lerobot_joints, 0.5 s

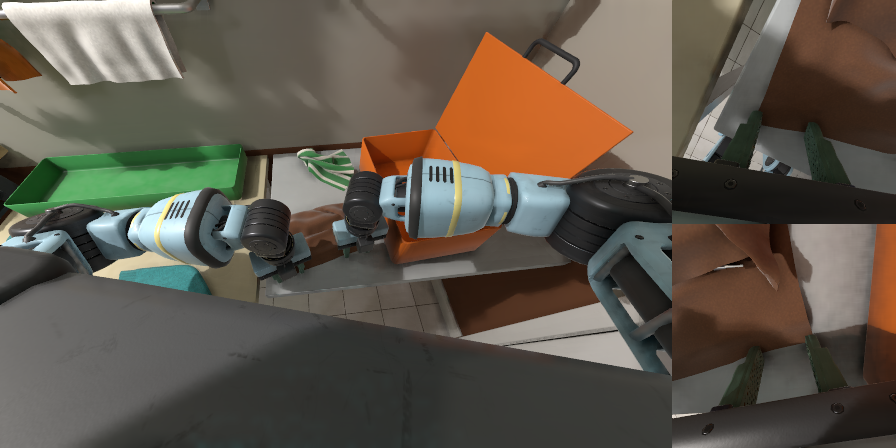R joints 105 12 -103 95 78 -77 61, 436 0 794, 1 -1 -100, 42 -91 1, 44. L joints 79 42 -79 127 60 -94 116, 349 152 794, 1 0 -100, 57 -82 0, 45. Torso joints 416. Base. Head 9 57. Camera 177 11 1309, 53 9 -84, 16 -99 0
{"right_j1.pos": 105.0, "right_j2.pos": 12.0, "right_j3.pos": -102.8, "right_j4.pos": 95.4, "right_j5.pos": 77.6, "right_j6.pos": -76.6, "right_j7.pos": 61.1, "right_grip.pos": 40, "left_j1.pos": 79.1, "left_j2.pos": 41.9, "left_j3.pos": -79.4, "left_j4.pos": 127.3, "left_j5.pos": 59.5, "left_j6.pos": -94.4, "left_j7.pos": 116.2, "left_grip.pos": 41, "t1.pos": 415.7, "forward.pos": 0.0, "left.pos": 0.0, "turn_left.pos": 0.0, "pan.pos": 9.3, "tilt.pos": 57.2}

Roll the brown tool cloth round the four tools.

{"right_j1.pos": 104.8, "right_j2.pos": 11.2, "right_j3.pos": -102.9, "right_j4.pos": 94.8, "right_j5.pos": 77.8, "right_j6.pos": -77.0, "right_j7.pos": 61.5, "right_grip.pos": 30, "left_j1.pos": 79.0, "left_j2.pos": 41.1, "left_j3.pos": -79.5, "left_j4.pos": 126.7, "left_j5.pos": 59.1, "left_j6.pos": -94.4, "left_j7.pos": 116.3, "left_grip.pos": 29, "t1.pos": 415.2, "forward.pos": 0.0, "left.pos": 0.0, "turn_left.pos": 0.0, "pan.pos": 9.2, "tilt.pos": 57.2}
